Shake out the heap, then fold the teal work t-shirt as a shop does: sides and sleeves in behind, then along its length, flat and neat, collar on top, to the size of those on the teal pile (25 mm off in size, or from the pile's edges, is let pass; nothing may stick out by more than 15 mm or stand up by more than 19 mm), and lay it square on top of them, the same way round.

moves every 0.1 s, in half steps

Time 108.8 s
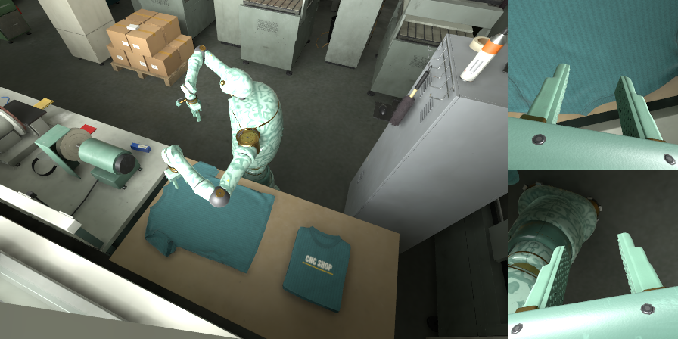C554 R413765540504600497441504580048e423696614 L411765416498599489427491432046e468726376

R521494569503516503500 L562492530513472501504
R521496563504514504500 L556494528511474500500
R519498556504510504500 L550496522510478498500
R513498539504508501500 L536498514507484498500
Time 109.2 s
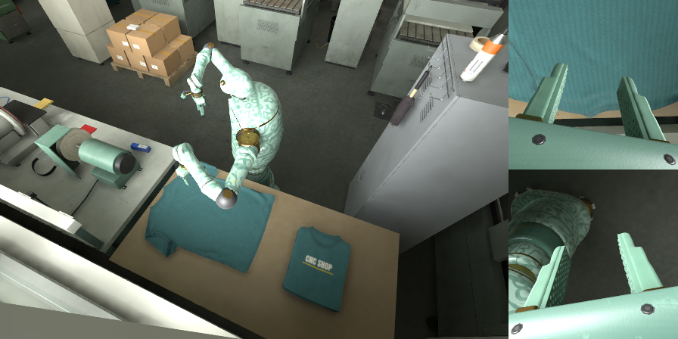C554 R417764555500600499451501587048e434699626 L425763422499600497443497418050e476724373

R508500524503506500503 L522500509506490500500
R503500511 L510500504504494498500
R502500504
L500500500
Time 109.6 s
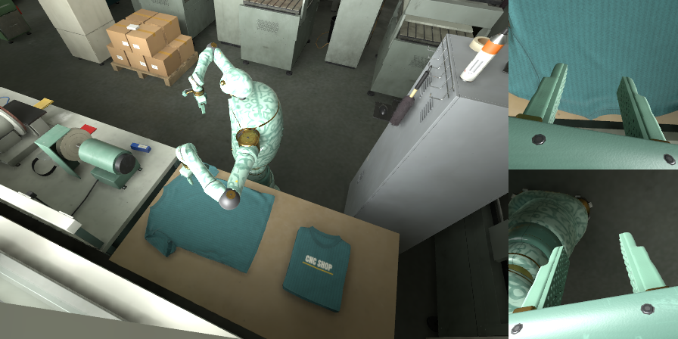C554 R418764559500600500453500588051e436700629 L428763423500600500447500415050e478723372

hold
hold
hold
B500500502
B500499509
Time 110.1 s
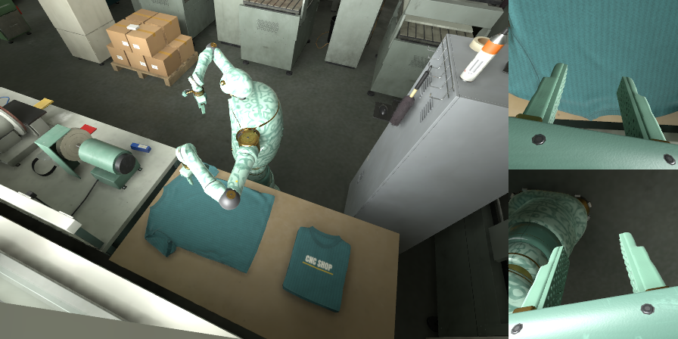C554 R418764558500600500453500588051e436700628 L428763423500600500447500415050e478724372

B499498518
B498496527
B497495536
B497495544
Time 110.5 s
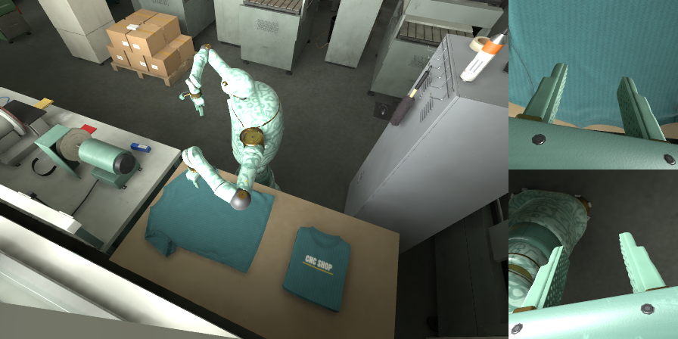C554 R415764553500600500446500584051e427700624 L435763419500600500454500411050e490724372

B496494552
B496492559
B496491565
B495491571
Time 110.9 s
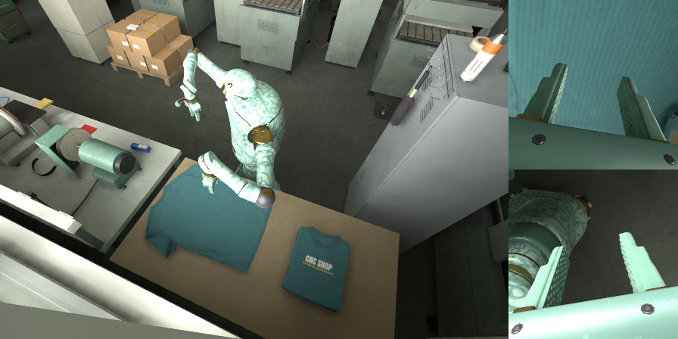C554 R410764538500600500430500571051e410700612 L457763411500600500473500404050e516724375

B495491575
B495490578
B495490579
B494490581
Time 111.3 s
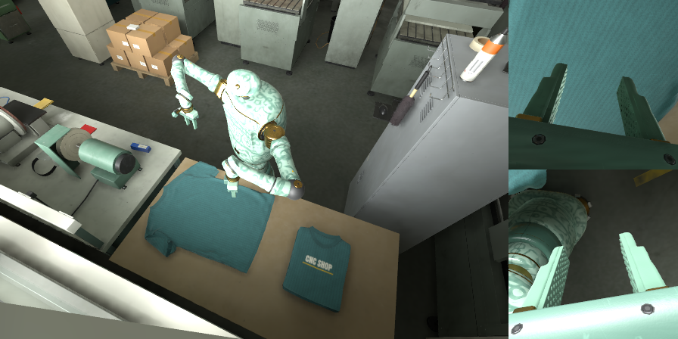C554 R408764519500600500415500553051e390700591 L483763406500600500497500400050e548724385

B494490581
B495490580
B495490577
B495491572
